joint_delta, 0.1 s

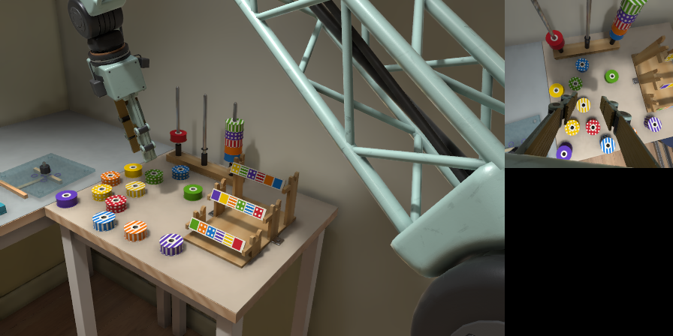R joints 22 56 75 -19 50 98, 876 -438 136, -9 -23 -97, -95 31 1, 61. Torso joints 182. Base. Camera 100 252 596, 48 -76 -44, -83 -56 7

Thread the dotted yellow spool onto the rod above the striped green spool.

R480519479535495483500 B500500500
